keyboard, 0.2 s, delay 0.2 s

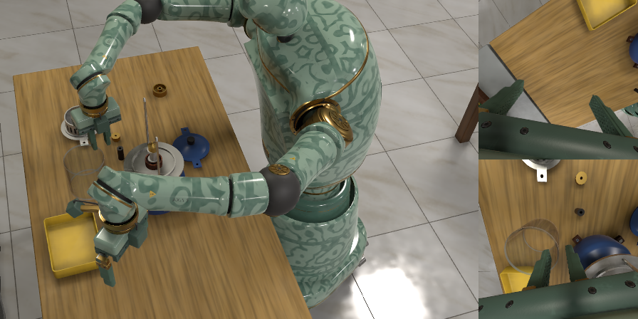R -297 1220 1111, 0 100 0, 85 0 52, 25. L -169 1072 679, 0 100 2, 42 -2 91, 110. Base. Camera 1361, 4 75 66, 100 -5 0

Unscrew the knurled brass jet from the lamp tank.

R> d8 r13 s4 e8
